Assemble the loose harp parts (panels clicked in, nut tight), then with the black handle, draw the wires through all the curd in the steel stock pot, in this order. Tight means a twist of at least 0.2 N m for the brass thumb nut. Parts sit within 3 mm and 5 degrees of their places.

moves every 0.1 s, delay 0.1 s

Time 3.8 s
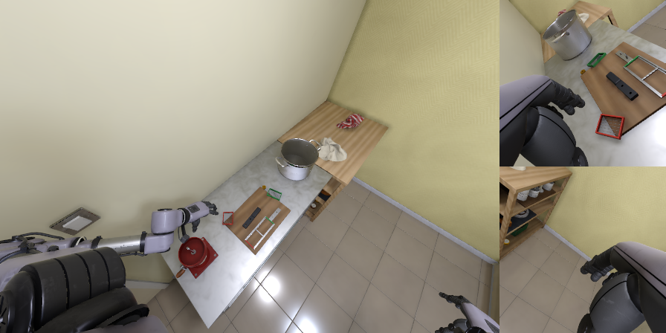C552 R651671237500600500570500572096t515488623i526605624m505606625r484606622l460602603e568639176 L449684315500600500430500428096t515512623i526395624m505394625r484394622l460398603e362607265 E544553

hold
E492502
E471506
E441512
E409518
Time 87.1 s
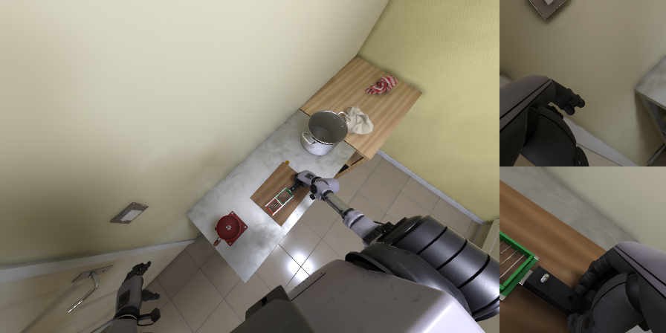C569 R576743315500600500436500577020t515530624i522565625m505565625r488543556l472540551e605642237 L409681204500600500553500415096t536500625i527388622m505388625r484392621l460398603e437605108 E468569

Lt539416461i503471478m500466485r497470483l497489492
Lt499421454i502482484m500473484l496482484
Lt479449470m500480485r498481485l497486488
Li501495495m500490490r499491491
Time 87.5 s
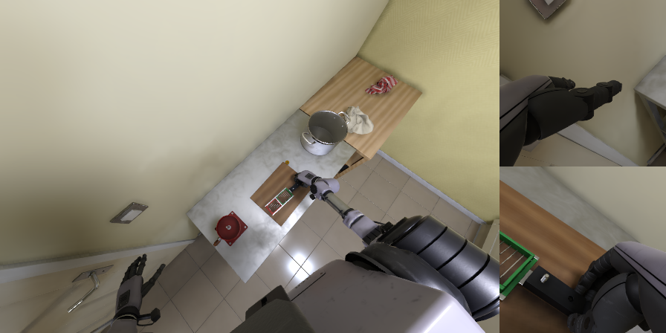C569 R576743315500600500436500577020t515530624i522565625m505565625r488543556l472540551e605642237 L409681204500600500553500415036t573410580i530363604m505354609r481363605l457384592e437605108 E468569

Lm500495495r499495494l499497497
Rt503523492i499487496m500489496 Lt494497499i500496496l500500499
Rt501509498i500495499m500496499 Li500497496
Rt500499500i500501500m500501500 Li500497496
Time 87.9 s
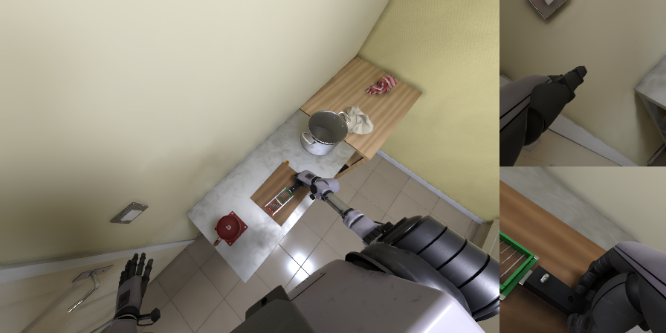C569 R576743315500600500436500577021t515529624i522565625m505565625r488543556l472540551e605642237 L409681204500600500553500415029t556396575i530358599m505346602r480356598l457382591e437605108 E468569

Ll499496495
Ri500501500m500501500 Li500500499
Rt500500499i500501500m500501500
Rt500498500i500502500m500502500
R500500500t500494500i501505500m500505500r500499502l500499502
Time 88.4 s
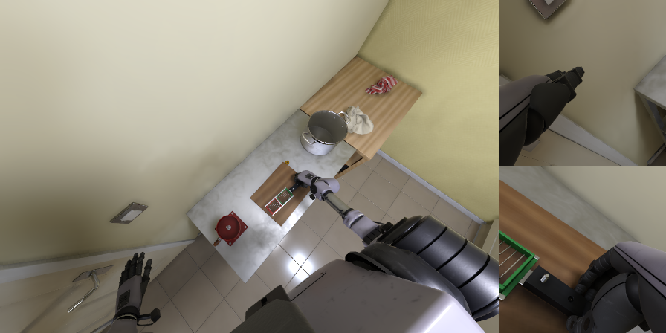C569 R576743315500600500436500577025t515527624i522568625m505568625r488543556l472540551e605642237 L409681204500600500553500415029t555396574i530357597m505346602r480356597l456381589e437605108 E468569

Rr500498506l500499504
Ri500502500m500502500r500497507l500499504
R500499500t500499500r500498506l500499505
R500493500r500499504l500499504
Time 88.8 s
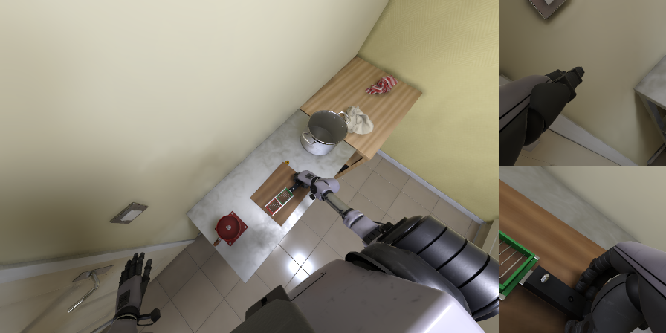C569 R576743315500600500436500577034t515522624i523572625m505572625r489540563l473538556e605642237 L409681204500600500553500415029t555396574i530357597m505346602r480356597l456381589e437605108 E468569

R500486501l500499503
R498477507500499500500l500500502
R494471516500498500500l500500501
R486479532500497500500
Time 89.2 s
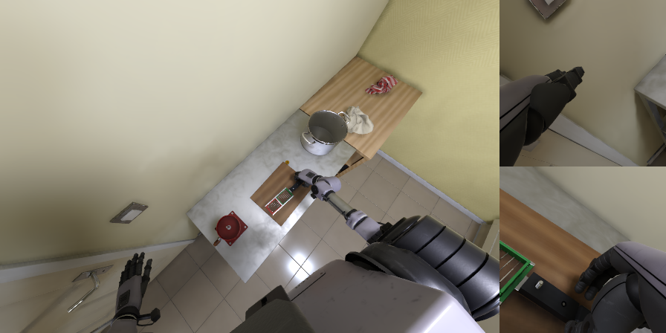C569 R575734318500600500435500576034t515522624i523572625m505572625r489540565l473538559e609640237 L410681204500600500553500415029t555396574i530357597m505346602r480356597l456381589e437605108 E468569

R479490548500496500500
R475497556500496500500r500500501
R477499554500496500500
R481503546500497500500
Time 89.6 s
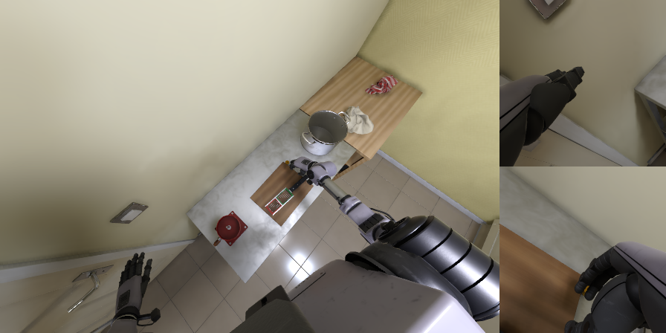C569 R565732339500600499431500572034t515522624i523572625m505572625r489540566l473538559e598644254 L409681204500600500553500415029t555396574i530357597m505346602r480356597l456381589e437605108 E468569

R484507539501497499500
R490514524
R495520511500499500500
R499519503
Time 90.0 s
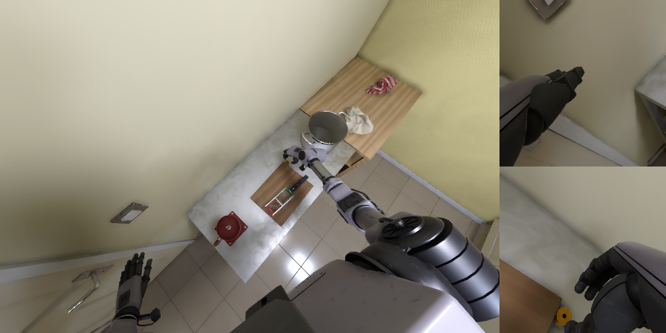C569 R561736350500600500429500570034t515522624i523572625m505572625r489540566l473538559e586644268 L409681204500600500553500415029t555396574i530357597m505346602r480356597l456381589e437605108 E468569

R500512501
R500505500
R500502499
hold
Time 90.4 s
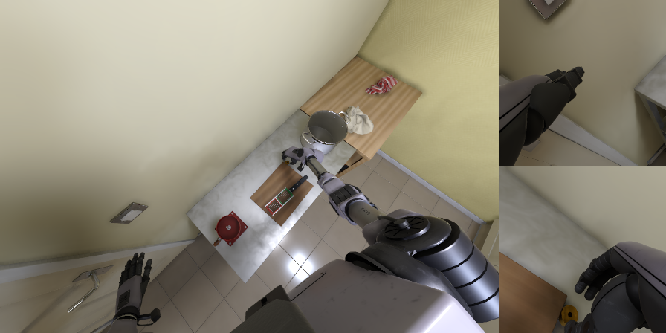C569 R561740350500600500428500570034t515522624i523572625m505572625r489540566l473538559e583643271 L409681204500600500553500415029t555396574i530357597m505346602r480356597l456381589e437605108 E468569

hold
R501505500
R502510500
R502514500
R501515500
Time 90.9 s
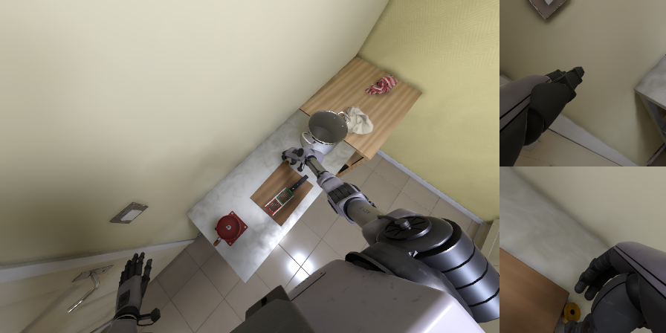C569 R561744350500600500428500570034t515522624i523572625m505572625r489540566l473538559e580642274 L409681204500600500553500415029t555396574i530357597m505346602r480356597l456381589e437605108 E468569

R500512500
R500507500
hold
hold
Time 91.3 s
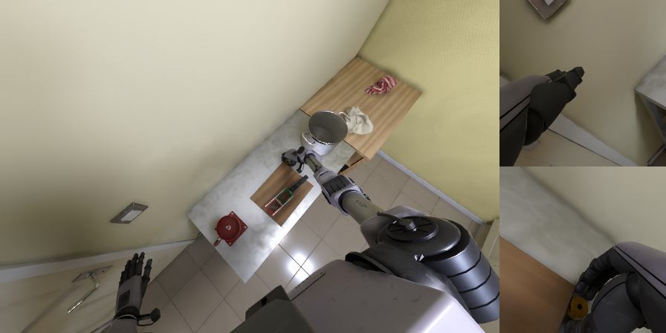C569 R561748350500600500428500570034t515522624i523571625m505572625r489540566l473538559e576640280 L410682204500600500553500415029t555396574i530357597m505346602r480356597l456381589e437605108 E468569

hold
Rt500503500i500497500m500497500
Rt500506500i500496500m500496500
Rt500504500i500496500m500496500
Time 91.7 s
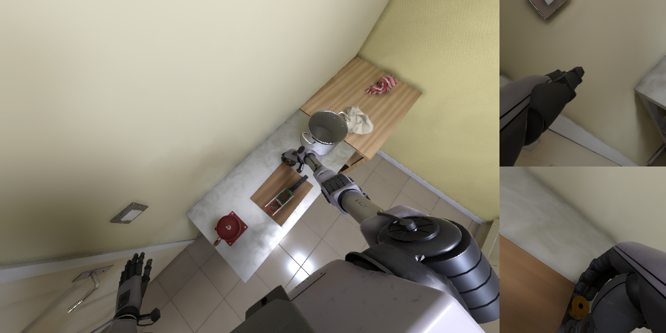C569 R561748350500600500428500570029t515525624i522569625m505569625r489540566l473538559e576640280 L409681204500600500553500415029t555396574i530357597m505346602r480356597l456381589e437605108 E468569

Rt500503500i500496500m500496500
Rt500503500i500496500m500496500
Ri500496500m500496500
Rt500503500i500497500
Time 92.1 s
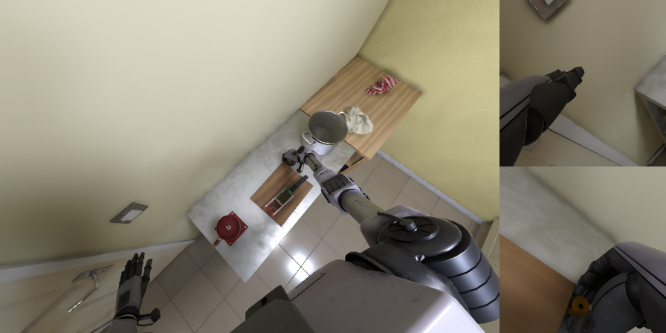C569 R561748350500600500428500570021t515528624i522564625m505564625r489540566l473538559e576640280 L409681204500600500553500415029t555396574i530357597m505346602r480356597l456381589e437605108 E468569

Rt501503499i500499499m500499499r500500499
Rt501511497i500496498m500496498r500500498l500500498
Rt502518495i499492498m500493497r500500497
R500500500t502518495i499491498m500492497r500500497l500500497
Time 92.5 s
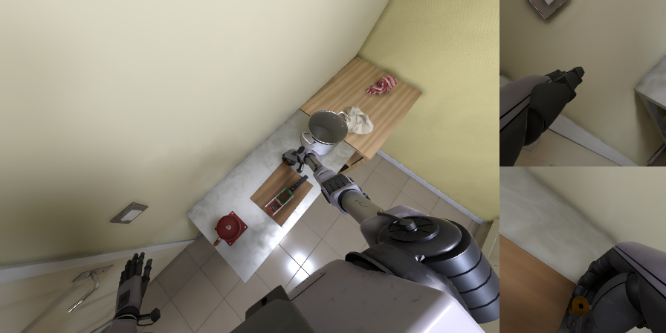C569 R561748350500600500428500570018t515531624i522564625m505564625r489540564l473538558e576640280 L409681204500600500553500415029t555396574i530357597m505346602r480356597l456381589e437605108 E468569

Ri499490498m500491497r500500497
Ri499489497m500490497r500500497l500500498
Rt501517495r500500497l500500498
Rt501517494r500500497l500500498
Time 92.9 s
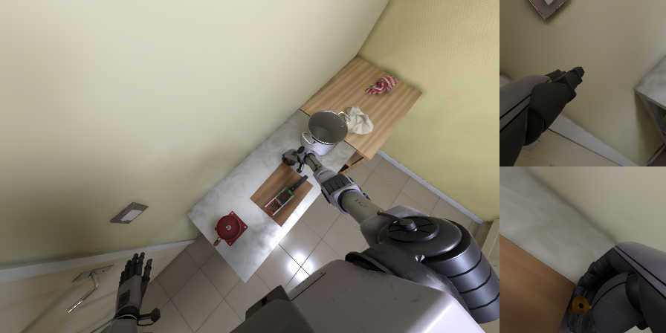C569 R561748350500600500428500570018t515530624i522563625m505563625r489540560l473538555e576640280 L409681204500600500553500415029t555396574i530357597m505346602r480356597l456381589e437605108 E468569

R500498500
R500493500t502516495i499491497m500492497r500501498l500501498
R500486499r500501498
R499478497i499492497l500501498
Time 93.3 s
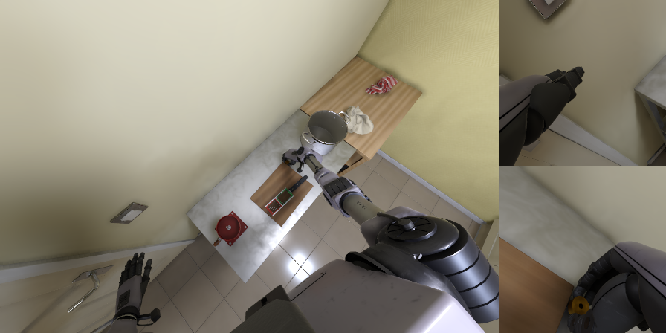C569 R561745350500600500428500570018t515530624i522563625m505563625r488541557l473539553e580642275 L409681204500600500553500415029t555396574i530357597m505346602r480356597l456381589e437605108 E468569

R495474487r500501499
R489476473t501516495l500501499
R484483462
R482488459t501518494i499491497m500491496r500502499l500501499
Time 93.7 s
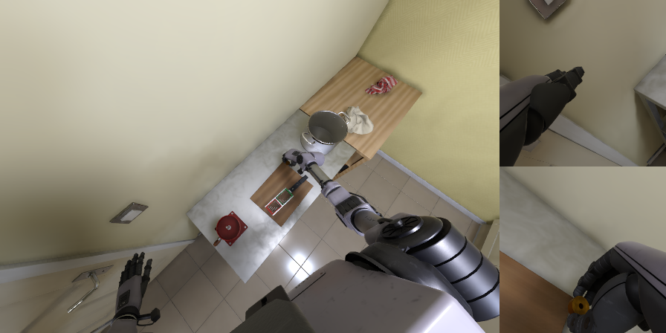C569 R556734338501600500428501570018t515530624i522563625m505563625r488542556l472540551e590646256 L409681204500600500553500415029t555396574i530357597m505346602r480356597l456381589e437605108 E468569

R484493463
R487495469
R490496476
R492497481
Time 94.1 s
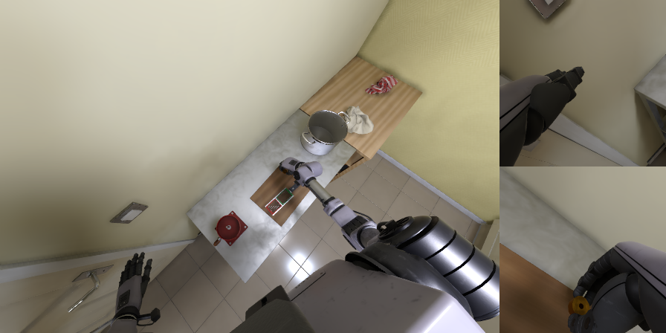C569 R551732326500600500428500570018t514530624i522563625m505563625r488543556l472540550e592648242 L409681204500600500553500415029t555396574i530357597m505346602r480356597l456381589e437605108 E468569

R495499488
hold
hold
hold
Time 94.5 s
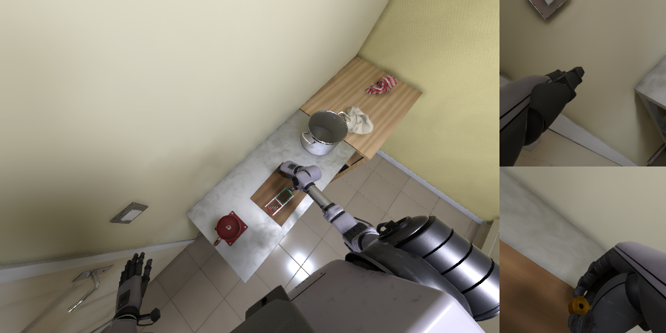C569 R550732324500600500428500570018t514530624i522563625m505563625r488543556l472540550e592648240 L409681204500600500553500415029t555396574i530357597m505346602r480356597l456381589e437605108 E468569

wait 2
B496495503
B490487509
B482477515
B475468521
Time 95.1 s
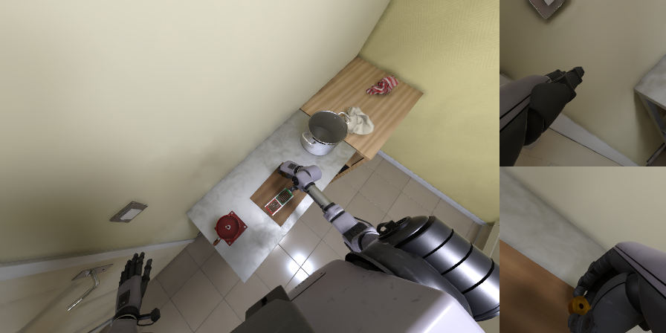C569 R553732324500600500427500569018t514530624i522563625m505563625r488543556l472540550e596648240 L414681202500600500554500416029t555396574i530357597m505346602r480356597l456381589e443605106 E468569

B470460526
B466455530
B463451532
B460447535
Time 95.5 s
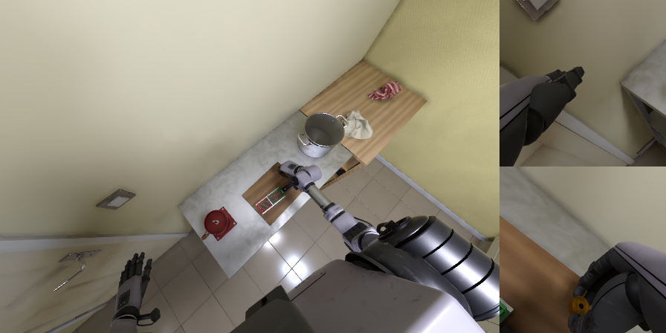C568 R555730329500600500426500567018t514531624i522563625m505563625r488543556l472540550e600646246 L419679203500600500556500417029t555396574i530357597m505346602r480356597l456381589e450603108 E468569

B459446535
Rt503518495 B460446535
B463450533
B466454530
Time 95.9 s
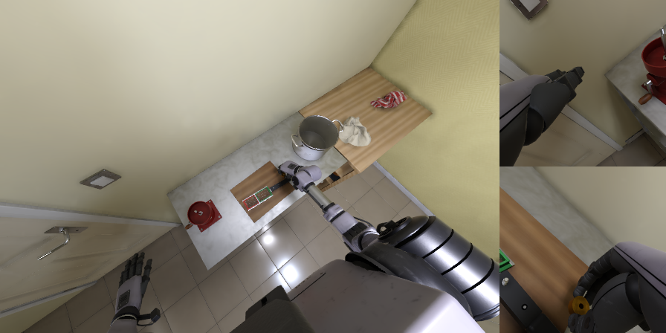C569 R558732321500600500427500568018t515530624i522563625m505563625r488543556l472540550e605648238 L421681197500600500555500417029t555396574i530357597m505346602r480356597l456381589e455605101 E468569

B471462526
B476469521
Rt502517495i499492498 B482477516
B489487509
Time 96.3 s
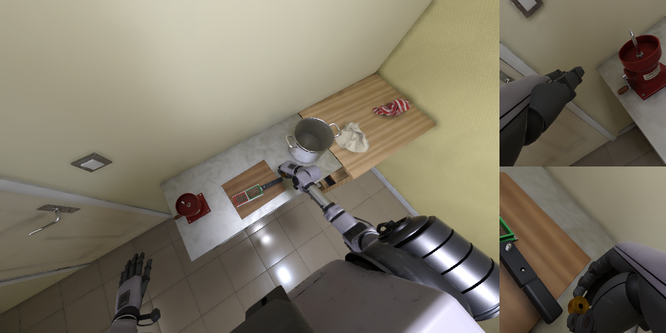C569 R552732325500600500428500569018t515530624i522563625m505563625r488543556l472540550e595648241 L412681203500600500554500416029t555396574i530357597m505346602r480356597l456381589e442605107 E468569

Rt501516495m500492497
Rt501515495m500493497
Rt501514495i499492498
hold
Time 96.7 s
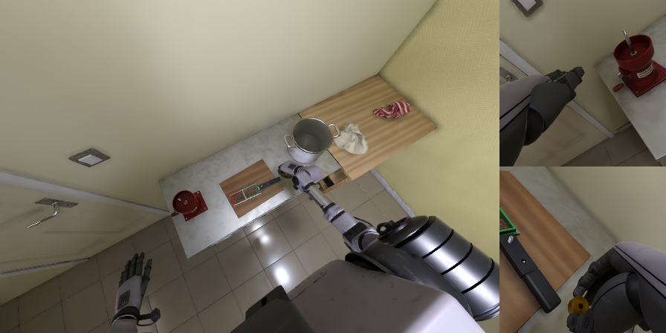C568 R548730333500600500428500570018t515530624i522564625m505563625r488543556l472540550e589646248 L407679213500600500553500415029t555396574i530357597m505346602r480356597l456381589e434603117 E468569

hold
Rt501517495i499491497m500492496
Rt501518494m500491496
hold
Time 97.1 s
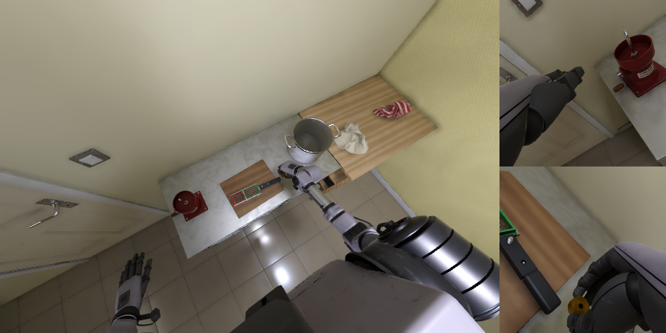C568 R548730333500600500428500570018t515530624i522563625m505563625r488543556l472540550e590646248 L407679213500600500553500415029t555396574i530357597m505346602r480356597l456381589e435603117 E468569

hold
R498499499500497500500t502519494i499491497 L506505501500503500500
R496499498500493500500t502520493i499490497m500490496 L512510502500506500500
R494499498500487500500 L522518504501510500500
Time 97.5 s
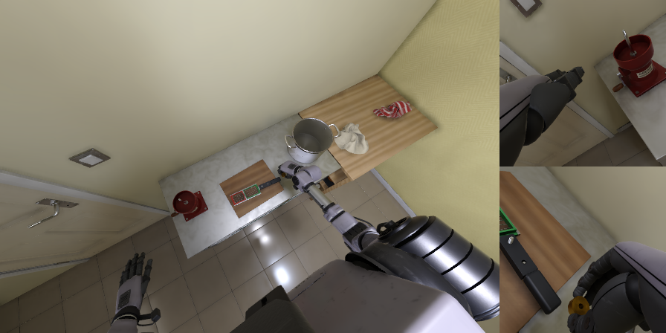C568 R547730332500600500426500568017t515530624i522563625m505563625r488543556l472540550e590646249 L409681213500600500551500414029t555396574i530357597m505346602r480356597l456381589e441608117 E468569

R490500497500482500500 L528523505501513500500
R486500495500476500500 L536529507502516500500
R483499494500471500500 L540532508502519500500
R481499493499467500500t502518494m500491496 L542534509502520500500
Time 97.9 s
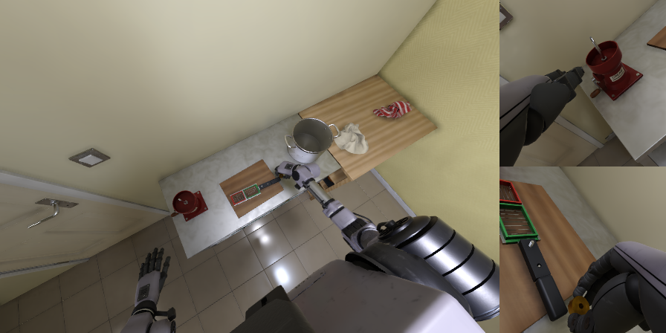C568 R543730330501600500410500543017t515531624i522563625m505563625r488543556l472540550e588646254 L422692215500600502532502405029t555396574i530357597m505346602r480356597l456381589e467623123 E468569

R481500494499466500500 L541533509502520500500
R481500493499465501500 L540534512502520499500
R481499493499466501500 L536534516501519499500
R480499493500466500500 L527534527501519499500
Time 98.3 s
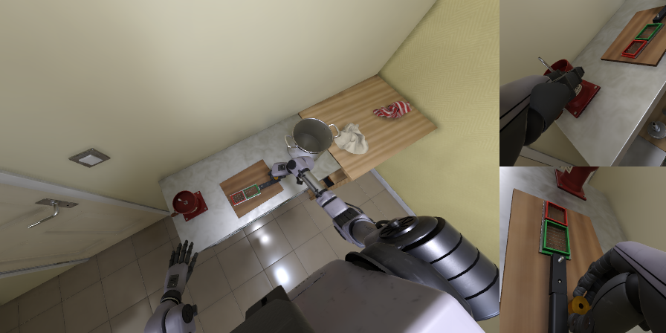C568 R534730327500600500401500489017t515530624i522563625m505563625r488543556l472540550e580647264 L441708221501600504500504400029t555396574i530357597m505346602r480356597l456381589e483631135 E468569

R480499493500466500500 L518531538502518499500
R480500493499466500500 L510528543502517500500
R481500493499466500500 L509527545501517500500
R481499493500466499500 L508527546501516500500
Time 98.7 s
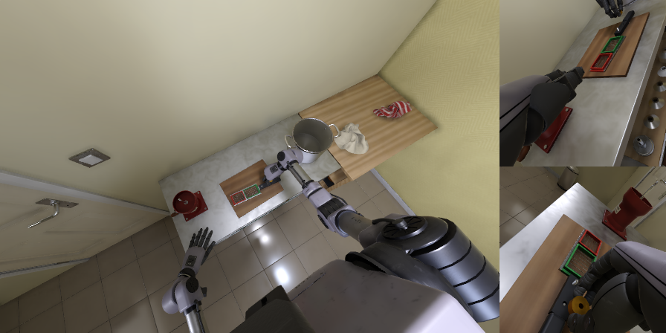C568 R526730324499600500418500442017t515531624i522563625m505563625r488543556l472540550e565646272 L447720239503600506475507404029t555396574i530357597m505346602r480356597l456381589e485643156 E468569

R481500493500466499500 L508527546501516499500
R481500493499467499500 L509528546501516499500
R483499494499470499500 L509526546502515500500
R485500494500474499500 L511527545502514500500
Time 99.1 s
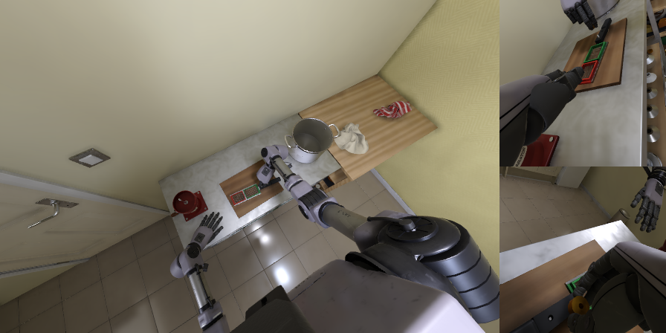C568 R518729321500600500454500411017t515531624i522563625m505563625r488543556l472540550e548643279 L451732259505600508453509412029t555396574i530357597m505346602r480356597l456381589e480649180 E468569

R487501495500478500500 L512526543501512500500
R490504497500484500500 L514523537501507500500
R493506497500490499500 L517521531500503500500
R496507498500495499500 L515518522500501500500
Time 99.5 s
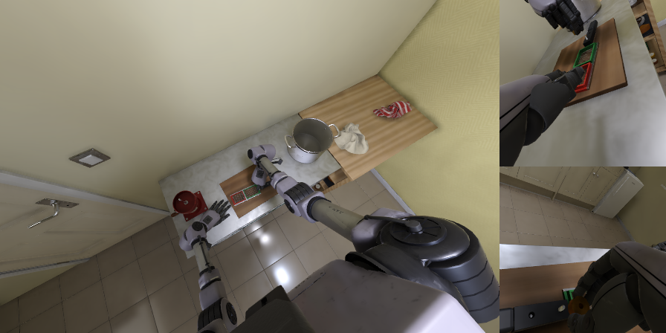C568 R514731319500600500478500403017t515531624i522563625m505563625r488543556l472540550e539639283 L457742275506600508442510419029t555396574i530357597m505346602r480356597l456381589e474649200 E468569

R498506499 L512514516
R500504500 L506510508
L502507502
L500504499
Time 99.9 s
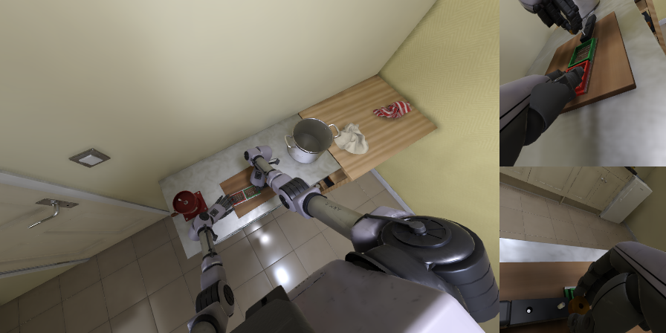C568 R513733319500600500479500402017t515531624i522563625m505563625r488543556l472540550e537637285 L461747280506600508442510419029t555396574i530357597m505346602r480356597l456381589e472648207 E468569

hold
hold
hold
L500503500
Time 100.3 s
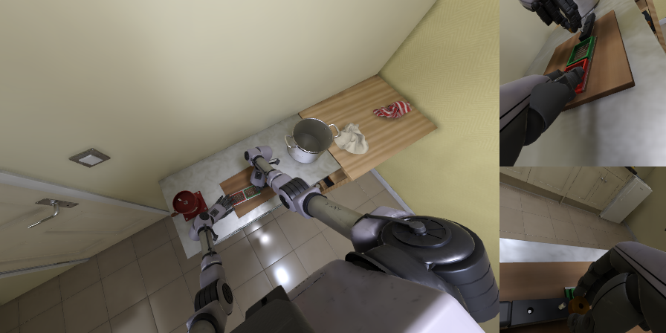C568 R513733319500600500479500402017t515531624i522563625m505563625r488543556l472540550e537637285 L460748280506599508442510419029t555396574i530357597m505346602r480356597l456381589e472648207 E468569

L500510500
L500514501
L499515500
L499512499i500501501
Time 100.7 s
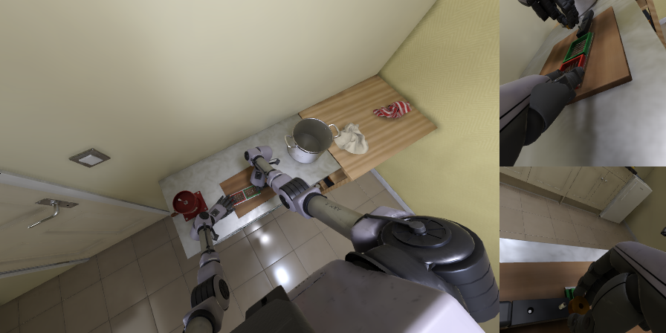C568 R513733319500600500479500402017t515531624i522563625m505563625r488543556l472540550e537637285 L461752280507599509442511419032t555396574i530356595m505342596r480356597l456381589e468647211 E468569

Li500501502
Li500501502m500506508
Lm500507509
L499505498i500503504m500508509
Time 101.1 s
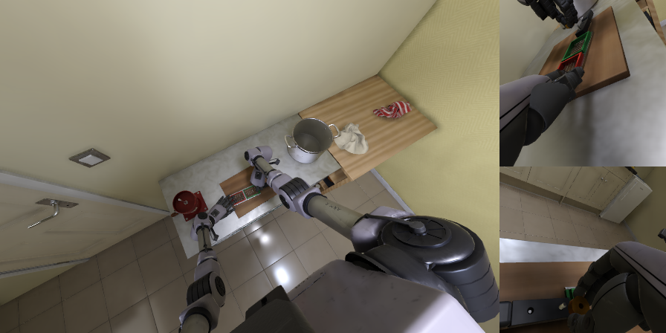C568 R513733319500600500479500402017t515531624i522563625m505563625r488543556l472540550e537637285 L461753280507599511442513420034t555396574i531354593m505341594r480356597l456380589e466647212 E468569

Li499504505m500509510
Rt501517495i499491497 Li499505506m500511513
Li499505507m500512514
Li499505507m500512514
